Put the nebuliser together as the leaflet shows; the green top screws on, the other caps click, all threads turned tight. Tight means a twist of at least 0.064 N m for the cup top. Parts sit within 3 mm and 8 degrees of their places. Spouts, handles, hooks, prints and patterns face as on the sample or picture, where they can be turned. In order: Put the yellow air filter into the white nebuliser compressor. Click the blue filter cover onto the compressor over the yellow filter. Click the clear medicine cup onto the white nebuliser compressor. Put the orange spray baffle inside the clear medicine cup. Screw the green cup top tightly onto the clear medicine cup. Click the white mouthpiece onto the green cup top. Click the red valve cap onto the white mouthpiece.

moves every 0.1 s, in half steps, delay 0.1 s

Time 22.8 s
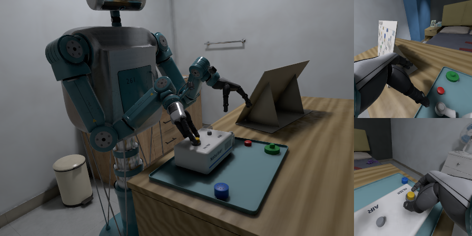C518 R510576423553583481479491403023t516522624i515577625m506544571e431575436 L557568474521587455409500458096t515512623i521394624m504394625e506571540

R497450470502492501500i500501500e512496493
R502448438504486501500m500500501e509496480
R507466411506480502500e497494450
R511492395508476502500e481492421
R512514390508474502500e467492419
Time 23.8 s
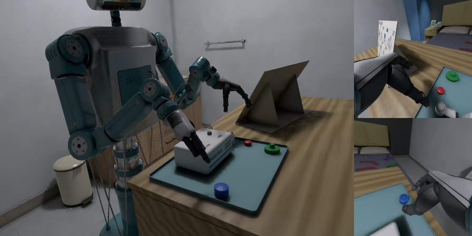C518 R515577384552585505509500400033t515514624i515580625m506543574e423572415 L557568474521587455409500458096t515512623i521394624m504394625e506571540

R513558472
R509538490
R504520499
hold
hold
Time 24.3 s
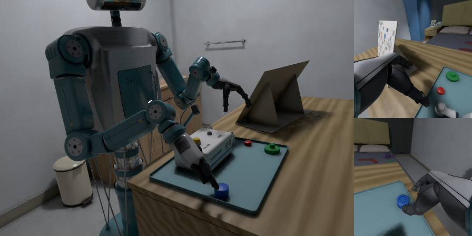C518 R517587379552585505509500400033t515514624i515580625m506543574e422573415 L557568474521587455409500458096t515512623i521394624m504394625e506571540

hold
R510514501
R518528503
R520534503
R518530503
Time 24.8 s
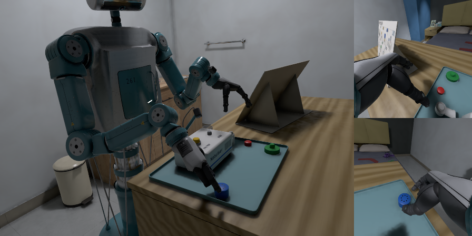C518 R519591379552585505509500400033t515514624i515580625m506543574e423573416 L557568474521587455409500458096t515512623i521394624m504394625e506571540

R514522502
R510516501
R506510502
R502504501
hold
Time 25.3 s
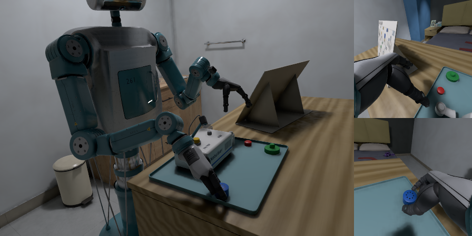C518 R523596380552585505509500400033t515514624i515580625m506543574e425573417 L557568474521587455409500458096t515512623i521394624m504394625e506571540

hold
Rt500505500i500495500
hold
Ri500495500
Rt500504500i500496500
Ri500496500
Rt500503500i500496500
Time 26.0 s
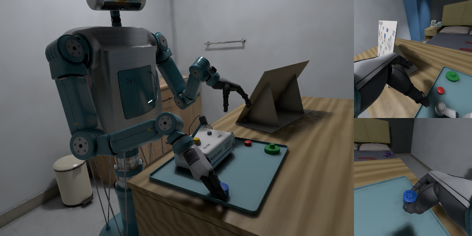C518 R523596379552585505509500400023t515520624i515573625m506543574e425573417 L557568474521587455409500458096t515512623i521394624m504394625e506571540

Rt500503500i500496500
Rt500500501i500499500
Rt501517496i502484496m500500498
Rt503534489i504468488m500500497
Rt505545480i507458480m500500497
Rt505542481m500500497
R501492502500498500500t505544480i509457479m500500497
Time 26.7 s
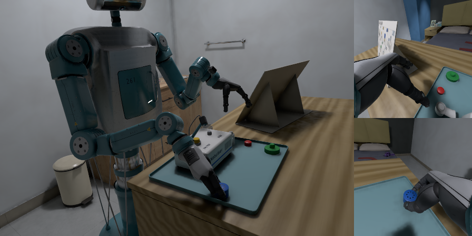C518 R523596379552585505509500400018t515524624i514570625m506543572e425573417 L557568474521587455409500458096t515512623i521394624m504394625e506571540

R504476509500496500500t505543480m500500497
R505456520500490500500m500500497e505494489
R509438537501484498500e506492485
R507426551500476500500i509456478m500500497
R504422563500472500500
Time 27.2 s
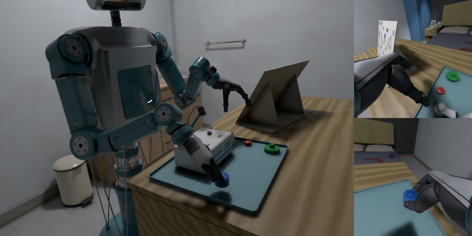C518 R524588384552585508516500401017t515525624i514571625m507544567e426572415 L557568474521587455409500458096t515512623i521394624m504394625e506571540

R498424572500468500500m500500497
R490428576500466500500
R479440581502468501500
R468452585502468501500t504543480m500501499
R458472582502470501500e478506498
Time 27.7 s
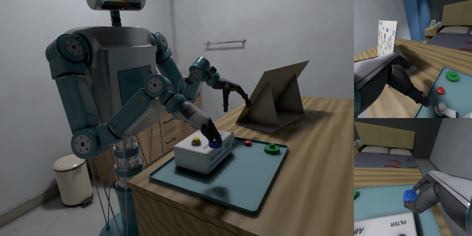C518 R522569404548585522543500410017t515525624i514571625m507544564e428571414 L557568474521587455409500458096t515512623i521394624m504394625e505571540

R448498573500474500500
R453520554500482500500
R472530530502490501500
R489526512
hold
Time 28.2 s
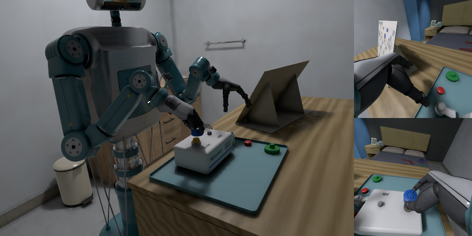C518 R510569420542585532560500420018t514525624i514571625m507545563e417573416 L557568474521587455409500458096t515512623i521394624m504394625e506571540

hold
hold
R498504499500504500500
R496506501501508498500
R495508503501510498500
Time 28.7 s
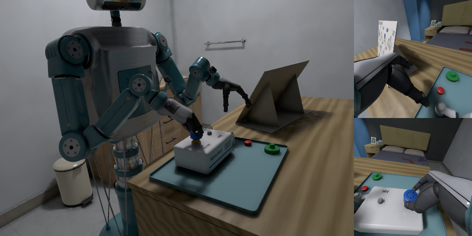C518 R510571421543585531558500419018t514525624i514571625m507545563e417574416 L557568474521587455409500458096t515512623i521394624m504394625e506571540

R498508501501510498500
R500512500
R500516500
R500518500
R500518500
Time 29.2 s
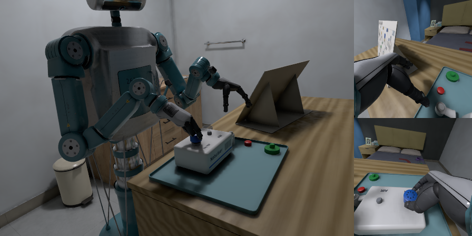C518 R510574421546584529554500416018t514525624i514571625m507545563e414575419 L557568474521587455409500458096t515512623i521394624m504394625e506571540

hold
R500504500
hold
hold
R500508500
R498516499499500502500
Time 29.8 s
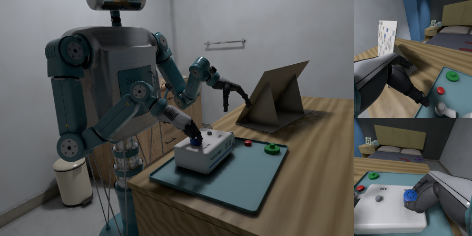C518 R510576421546584529554500416018t514525624i514571625m507545563e412575420 L557568474521587455409500458096t515512623i521394624m504394625e506571540

R498518499
R498524499501500504500
R498530499502500507500
R498536499
R498534499
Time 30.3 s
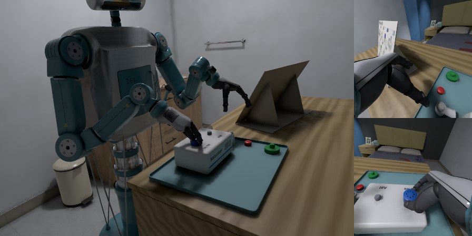C518 R510577421545584529554500416018t516525624i515571625m507545563e412575420 L557568474521587455409500458096t515512623i521394624m504394625e505571540

R498532499
Rt503543480i507457479
hold
R499526502t501534487i505466487
R501518502501502504500t499512497i500488497
R503508503500500500500t499500500i499500500
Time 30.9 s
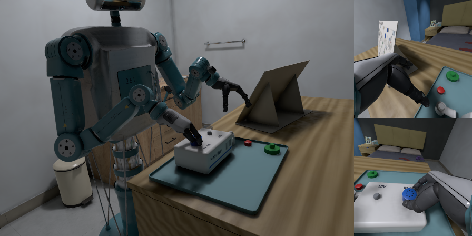C518 R509578420545584529554500416018t519524624i516570625m507545563e411575420 L557568474521587455409500458096t515512623i521394624m504394625e505571540

R503502503500500500500t499499500i499501500
R503498503t500499500i500502500e503498495
Rt500499500i500502500
Rt499494500i500505500m500500502
Rt498490500i500510500m500499506
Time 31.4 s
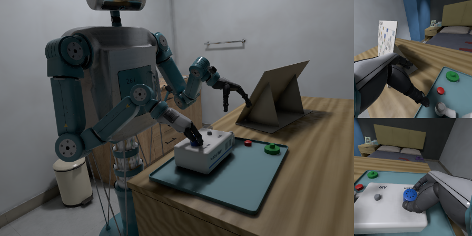C518 R510578421546584529554500416022t518521624i515573625m507545563e411575420 L557568474521587455409500458096t515512623i521394624m504394625e506571540

Rt498493500i500507500m500498507
Rt498497500i500503500m500499507
R498496499t498498500i500501500m500500505 L502498501
R497484497i500500501m500501504 L509490496500506500500
R500468500500498500500 L518480488502514501500
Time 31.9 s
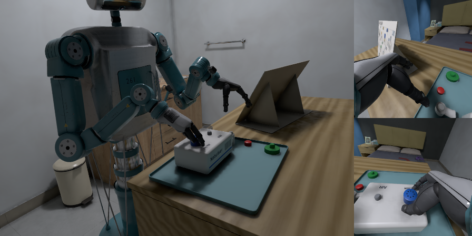C518 R510578421546584529554500416034t516513624i515581625m507543572e411575420 L557568474521587455409500458096t515512623i521394624m504394625e506571540

R518458517499492502500 L525474484504524501500
R539458539497482503500 L529468483504530501500
R554472564497472503500e574484484 L531466483502532501500
R555490581497466503500e569478473 L529468483502530501500
R545502588497464505500e560474468 L524472486502524501500
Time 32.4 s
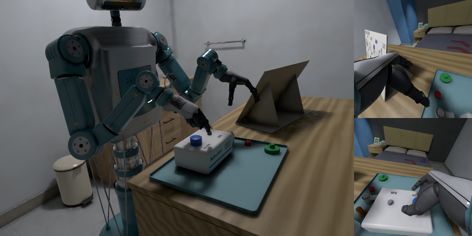C518 R518568431539586534566500425035t515512624i515581626m507544574e428572416 L564560470509588453402500481096t515512623i521394624m504394625e516566539

R534508592495462505500e551478480 L520476487500516500500
R523516595495462503500e542478482 L510486492500508500500
R514524597497464503500e534486496
R504532586497468503500e520496511
R499536574498474501500e508504519
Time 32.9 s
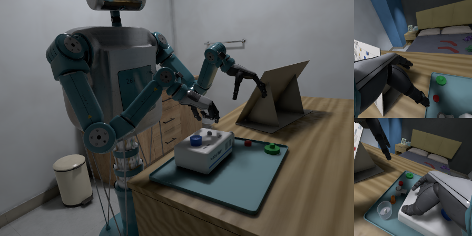C518 R524572453524589539585500448035t515512624i515581626m507544574e438567413 L567556467504588454400500491096t515512623i521394624m504394625e519563538

R498532549
R500526525500494500500 L500500500
hold
hold
hold
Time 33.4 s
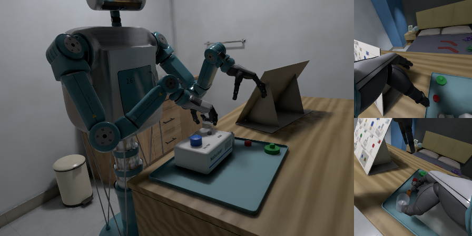C518 R524579464518589541591500459035t515512624i515581626m506544574e438568416 L567556467504588453400500491096t515512623i521394624m504394625e519563538

R501518504
R503534511
R504536516
R507530514
R505524512
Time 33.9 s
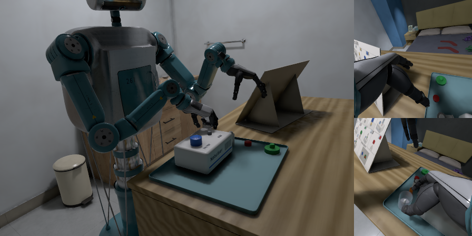C518 R524585467518589541591500459035t515512624i515581626m507544574e437570419 L567556467504588453400500491096t515512623i521394624m504394625e519563538

R504518507
R501510504
hold
hold
hold
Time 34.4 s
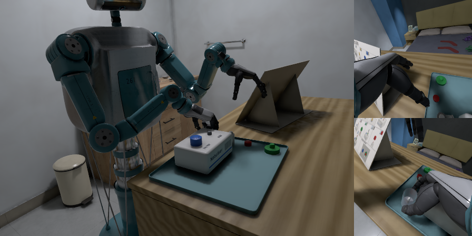C518 R525588468518589541591500459035t515512624i515581626m507544574e436571420 L567556467504588453400500491096t515512623i521394624m504394625e519563538

Rt500505500i500495499
hold
Rt500505500i500495500
Rt500504500i500496500
Rt500504500i500496500
Ri500495500
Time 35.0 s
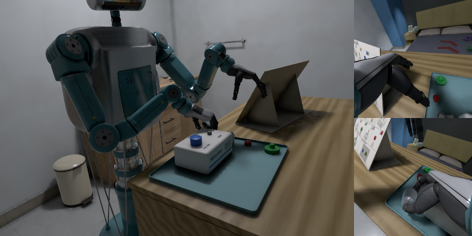C518 R525588468518589541591500459026t515518624i515575625m507544574e436571420 L567556467504588453400500491096t515512623i521394624m504394625e519563538

Rt500504500i500496500
Rt500499500i500501500
Rt501517496i502484496m500500499
Rt503533489i505468488m500500497
Rt505545481i507457480
Rm500500497
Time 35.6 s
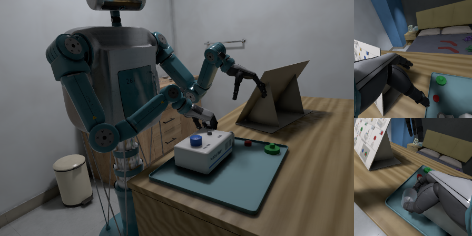C518 R525588468518589541591500459021t515522624i516571625m507544573e436571420 L567556467504588453400500491096t515512623i521394624m504394625e519563538

R500490500i505457479m500500497
R502472499m500500497
R506444493500502500500t506543481m500500497
R512418485500504500500e543478493
R518408472500510500500m500500497e551472493
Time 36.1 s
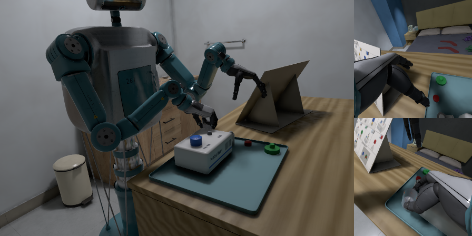C518 R525582467519589541591500458020t515523624i515571625m507544568e439570420 L567556467504588453400500491096t515512623i521394624m504394625e519563538

R525408453500522500500e556462482
R520420433500532500500m500500497e551452453
R508438415500536500500e534444426
R487466408500536500500e503458426
R467494413500532500500m500501499e469488444
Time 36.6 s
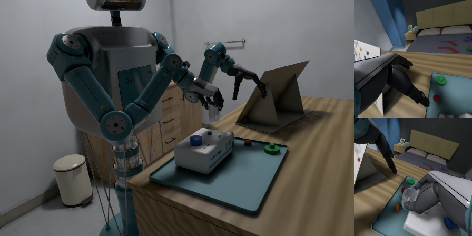C518 R530561453527589536580500440020t515523624i514571625m507544564e451559410 L567556468504588453400500491096t515512623i521394624m504394625e519563538

R461518436499522502500e455508467
R474530466499512502500
R489526487
R497514497
hold
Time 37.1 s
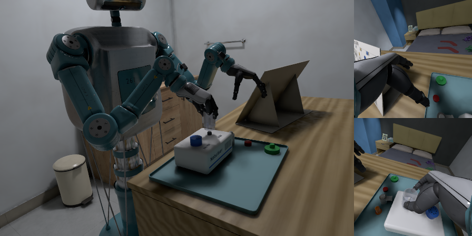C518 R524564439533589531568500427020t515523624i514571625m507545563e443559402 L567556467504588453400500491096t515512623i521394624m504394625e519563538

hold
R499508502501500498500
R498514501503500497500
R498518499
R500516500
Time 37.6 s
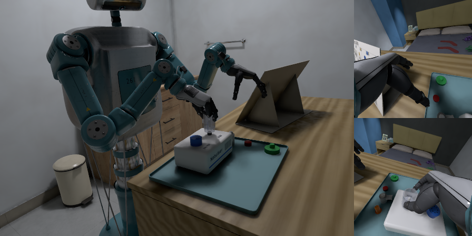C518 R523566439534589532568500427020t515523624i514571625m507545563e441560402 L567556467504588453400500491096t515512623i521394624m504394625e519563538

R500518500
R498518499
R498518499499500502500
R498524499501500504500
R498530499500500506500
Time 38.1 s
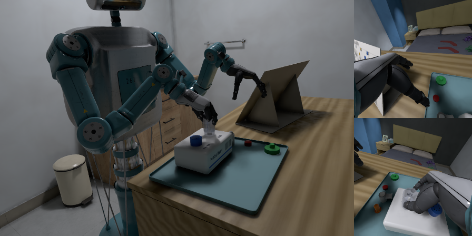C518 R523569439535588532568500427020t516523624i515571625m507545563e438561402 L567556468504588453400500491096t515512623i521394624m504394625e519563538

R498534499
R498534501
hold
R499532502500500508500
hold
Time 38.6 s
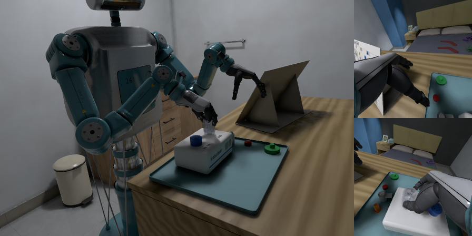C518 R523569438535588532568500427020t518523624i515571624m507545563e437561402 L567556468504588453400500491096t515512623i521394624m504394625e519563538

hold
R499520502499502504500t501534488i505467488
R501510502500502500500t500512498i501488498
R503504505t500499500i499500500
R503500505t500499500i499501500
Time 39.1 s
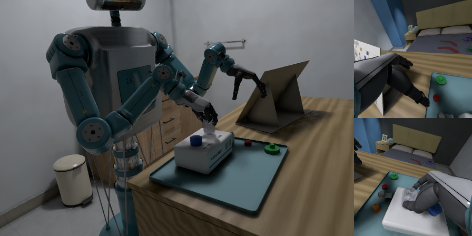C518 R523569438535588532568500426021t518522624i517571625m507545563e437562402 L567556467504588453400500491096t515512623i521394624m504394625e519563538

R503500503t500499500i499501500
Rt501499500i500501500
Rt500494500i499505500m500500502
Rt499490500i500510500m500499505
Rt498493500m500500506
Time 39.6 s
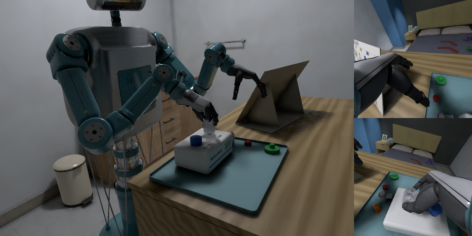C518 R523569439534588532568500426026t518519624i515575625m507545564e438562402 L567556467504588453400500491096t515512623i521394624m504394625e519563538

Rt498497500i500503500m500500506
Rm500500506
Rt499501500i500498500 Li499500500m500507500
Li497500500m500533494
Rm500500501 Li495500500m501555473
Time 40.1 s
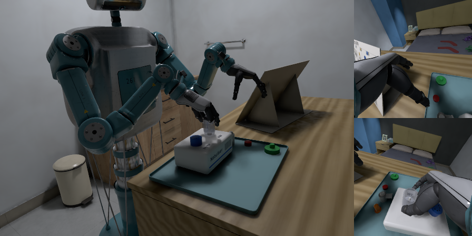C518 R523569439534588532568500426036t515512624i515581625m507544573e438561402 L567556467504588453400500491096t515512623i521394624m504395625e519563538

Li495500500m502551457
Lm502528461
Lm501509478
Lm501503491
Lm500501494
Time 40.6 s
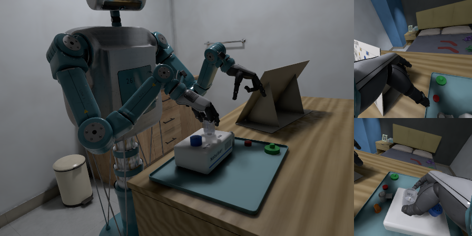C518 R523569439534588532568500426035t515513624i515581625m507544574e438561402 L567556467504588453400500491071t515512623i515395624m506456580e519563538

Lm500500496
hold
hold
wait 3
R498488499e506492491 L481512503t500497501i500508502
R497472495 L457524505t500492502i500514502
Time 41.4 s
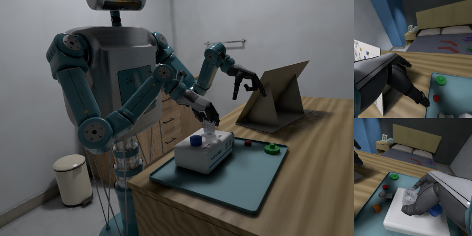C518 R523569439534588532568500426035t515513624i515581625m507544574e438561402 L567556467504588453400500491071t515512623i515395624m506457575e519563538

R496456484 L432538507500502500500t500489501i500516501
R496446468 L417548509500506500500t500488501i500512500
R499456440497498503500 L413558508500512500500t500490500i500510500e441530551
R506470415492494508500 L416562505500514500500t500490500i500512500e444524556
R513484404486490513500 L430566500500514500500t500490500i500512500
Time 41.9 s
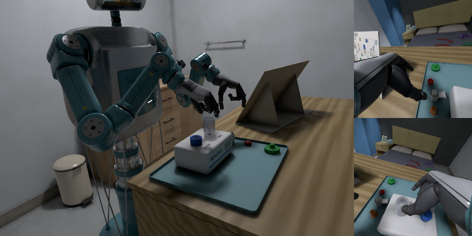C518 R522559432533589531568500427035t515513624i515581625m507544574e441556397 L550567469503588453400500495047t515498625i515414626m506457575e507570546

R513490404483490516500 L445566496500512500500t500490500i500511500
R514494408483490516500 L469552494t500491500i500505500
R512496416484490514500 L486534492t500491500i500506500
R509498432489494510500 L495516495t500491500i500504500
R506500452495496505500 L499506498t500498499i500505499
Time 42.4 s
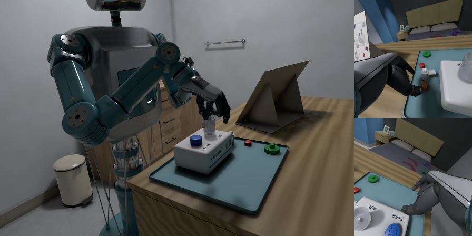C518 R525556407518596521575500433035t515513624i515581625m507544574e440546386 L537581468499588453400501503026t515484625i515428626m506457574e497574555

R502500476 Lt501483496i502519495m500500498
R500500492498500501500 Lt500496500i499500500m500499500
Lt501489498i501508498m500500499
Lt499504501i499490502m500500501
hold
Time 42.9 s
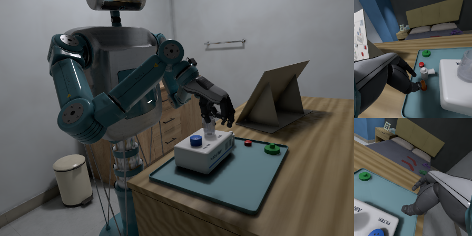C518 R526556400515597518576500435035t515513624i515581625m507544574e439544384 L537582468499588453400501503010t516472624i516438624m506456574e496574555

hold
L500516492
L500530484
L499534481
L500530485
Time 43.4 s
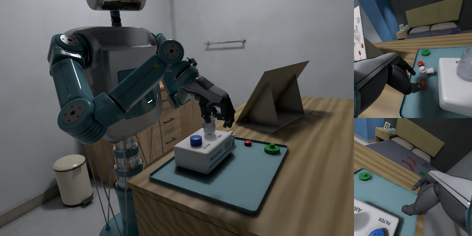C518 R526556400515597518576500435035t515513624i515581625m507544574e439544384 L537585466499588453400500503016t515475624i515431625m506457574e495574554

L499524487500502500500
L500518492
L500510494500500500500
hold
L500500500
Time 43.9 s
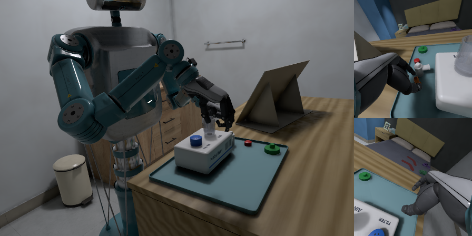C518 R526556400515597518576500435035t515513624i515581625m507544574e439544384 L537591463499588453400500503016t515475624i515431625m506457574e494575553

hold
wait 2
Lt500495500i500504500
hold
Li500505500
Lt500496500i500505500
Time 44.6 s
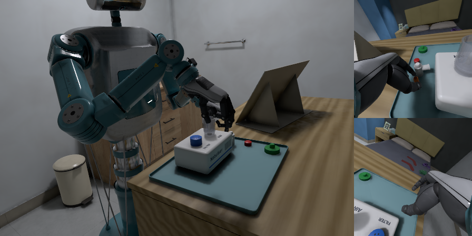C518 R526556400515597518576500435035t515513624i515581625m507544574e439544384 L537591463499588453400500503011t515472624i516434625m506457574e494575553

Li500505500
Lt500497500i500505500
Lt500497500i500505500
Lt500497500i501505500
Lt500499500i500503499
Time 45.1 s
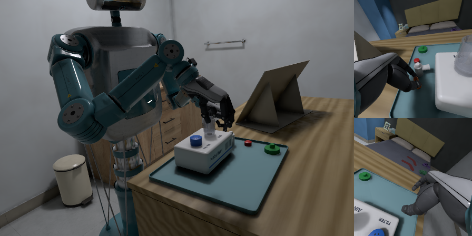C518 R526556400515597518576500435035t515513624i515581625m507544574e439544384 L537590464499588453400500503004t515468624i516441626m506457574e494575553

Lt500493498i501507497m500500498
L500500500t501488496i502512495m500500497
Lt501486495i502512495m500500497
L500490500500502500500t501486496i502513496m500500497
L500474500500504500500m500500497e518494496
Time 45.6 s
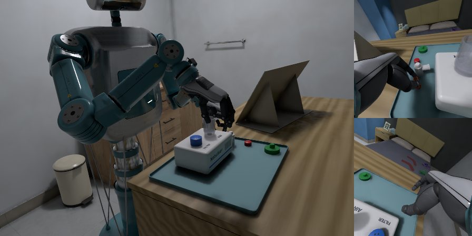C518 R526556400515597518576500435035t515513624i515581625m507544574e439544384 L537590464499588453400500503002t515467624i516442625m506456571e494575553

L503450497500510500500i502514495m500500497e533492492
L504424493500518500500t502486495m500500497e546486481
L505404487500524500500m500500497e560480468
L508396479500528500500t502485495m500500497
L507396467500532500500m500500497
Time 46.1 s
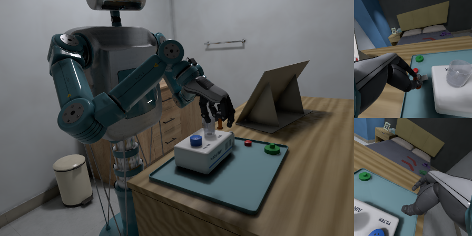C518 R526556400515597518576500435035t515513624i515581625m507544574e439544384 L538572462492588454402501518002t515467624i516443625m506456567e503572549

L504400453500532500500
L493412440500526500500m500499497e563456417
L476428427499520502500e561446423
L457458429499512502500e550448443
L439492441e528466464
